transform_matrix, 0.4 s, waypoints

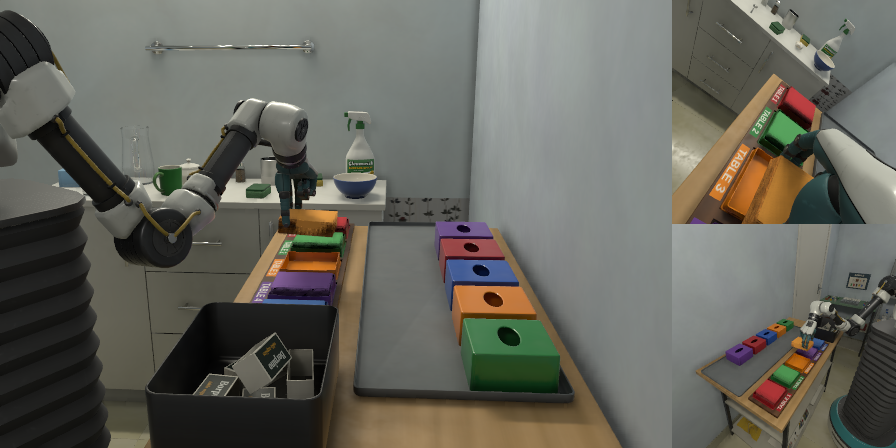R 532 -230 148, -1 0 -100, 86 52 -1, 73, tips 15 0 124, 24 88 125, 6 89 125, -10 43 56, -22 41 51. Base. Camera -408 -1066 486, 76 58 -28, 61 -80 -1
matrix: -0.516 0.857 -0.008 0.532 0.857 0.516 -0.003 -0.230 0.001 -0.008 -1.000 0.148; gripper: 0.073; thumb: 0.015 0.000 0.124; index: 0.024 0.088 0.125; middle: 0.006 0.089 0.125; ring: -0.010 0.043 0.056; little: -0.022 0.041 0.051
base: 0.000 0.000 0.000

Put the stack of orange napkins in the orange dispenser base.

matrix: -0.516 0.857 -0.004 0.531 0.857 0.516 -0.002 -0.230 0.000 -0.004 -1.000 0.149; gripper: 0.058; thumb: 0.015 0.013 0.125; index: 0.024 0.082 0.125; middle: 0.006 0.083 0.125; ring: -0.010 0.044 0.056; little: -0.021 0.041 0.051
base: 0.033 0.005 0.050
